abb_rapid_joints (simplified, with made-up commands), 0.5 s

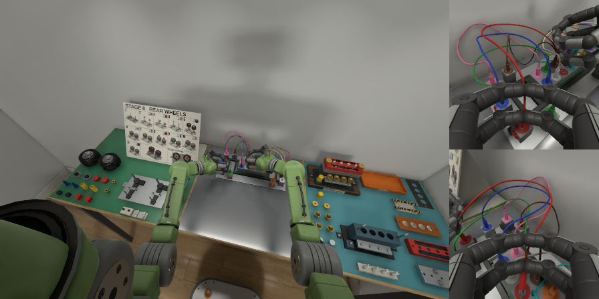R joints -5 1 46 43 70 -61 41, 677 11 957, 56 68 -47, 77 -64 -1, 0, tips 18 -5 132, 18 6 131, -18 6 132, -18 -6 132. L joints 11 -16 48 61 72 -66 42, 628 128 946, 69 -56 -47, -63 -78 0, 0, tips 19 5 132, 18 -6 132, -18 -7 131, -18 6 132. Torso joints 785. Base. Camera 110 17 1630, 65 14 -75, 21 -98 0
T_ROB_R: MoveAbsJ [-4.8,1.1,45.6,43.1,69.6,-60.5,41.1], v10, fine, tool0;
T_ROB_R: g_MoveTo 0.0;
T_ROB_R: Set_thumb [18.5,-5.0,131.6];
T_ROB_R: Set_index [18.4,6.1,131.3];
T_ROB_R: Set_middle [-18.4,6.5,131.9];
T_ROB_R: Set_ring [-18.4,-6.0,132.1];
T_ROB_L: MoveAbsJ [10.5,-16.0,47.8,61.0,71.7,-66.4,42.4], v10, fine, tool0;
T_ROB_L: g_MoveTo 0.0;
T_ROB_L: Set_thumb [18.6,5.3,132.2];
T_ROB_L: Set_index [18.4,-5.6,131.8];
T_ROB_L: Set_middle [-18.4,-6.7,131.5];
T_ROB_L: Set_ring [-18.4,5.8,131.8];
Set_torso [785.0];
Set_base [0.0,0.0,0.0];

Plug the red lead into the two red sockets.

T_ROB_R: MoveAbsJ [-5.0,2.0,45.1,42.6,69.5,-60.1,40.9], v10, fine, tool0;
T_ROB_R: Set_thumb [18.5,0.4,128.1];
T_ROB_R: Set_index [18.4,-1.4,126.9];
T_ROB_R: Set_middle [-18.4,-1.5,126.9];
T_ROB_R: Set_ring [-18.4,2.2,127.1];
T_ROB_L: MoveAbsJ [10.6,-15.8,47.6,60.9,71.9,-66.3,42.1], v10, fine, tool0;
T_ROB_L: Set_thumb [18.6,-2.2,126.7];
T_ROB_L: Set_index [18.4,4.9,125.3];
T_ROB_L: Set_middle [-18.4,3.4,125.5];
T_ROB_L: Set_ring [-18.4,-5.7,125.3];
Set_base [-0.2,-0.1,0.0];
